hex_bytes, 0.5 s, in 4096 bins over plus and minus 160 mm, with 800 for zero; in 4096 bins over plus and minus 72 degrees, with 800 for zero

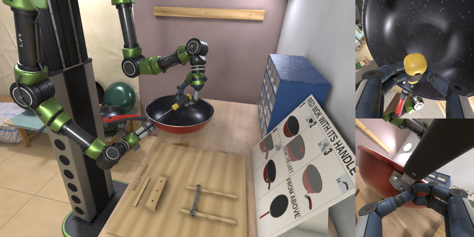R -96 497 831, 77 -41 49, 22 -56 -80, 0, tips 0 -8 129, 12 8 131, -12 3 128. L 34 426 921, -42 90 9, 61 35 -71, 25, tips 0 21 144, 12 -21 145, -12 -21 146. Base. Camera 1439, 1 49 87, 100 -2 0

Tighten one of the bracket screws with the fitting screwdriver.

7FA80480A800800800FF48008008008008008008008008007FD7FB801800800800EB8800800800800800800800800800800800800
